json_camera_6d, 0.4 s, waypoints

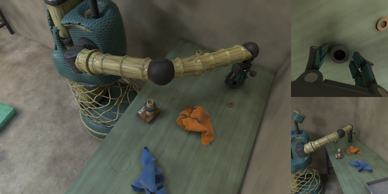R 510 -91 1256, 1 58 81, -93 30 -20, 73. Base. Camera 1003, -1 -59 -81
{"arm": {"position": [0.510, -0.091, 1.256], "rotation": [0.359, 0.755, -0.549, -0.933, 0.297, -0.201], "gripper": 0.073}, "base": [0.000, 0.000, 0.000]}

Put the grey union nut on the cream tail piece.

{"arm": {"position": [0.510, -0.081, 1.268], "rotation": [0.359, 0.754, -0.550, -0.933, 0.298, -0.200], "gripper": 0.073}, "base": [0.000, 0.000, 0.000]}
